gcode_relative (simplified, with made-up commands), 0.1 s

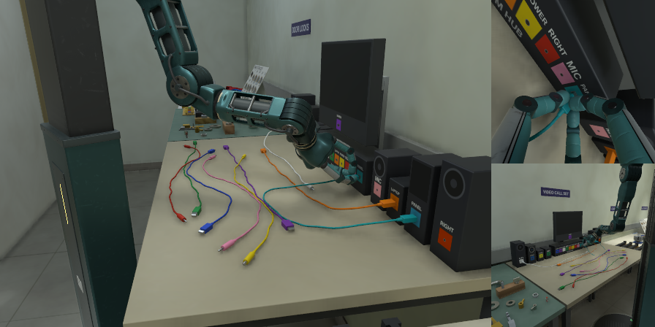R 426 -334 906, 71 -39 -58, -17 -90 40, 8, tips 0 -15 153, 2 1 146, -17 10 152. Base. Camera -306 -849 1210, 58 75 -30, 79 -62 -3

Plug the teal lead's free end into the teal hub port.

G91 G1 X-3.4 Y1.8 Z-1.0 A-1.5 B-2.4 C-0.1 S14.4
M100 (thumb) 0.0 -3.6 -0.3
M100 (index) 3.4 1.8 0.9
M100 (middle) -2.3 1.2 0.0
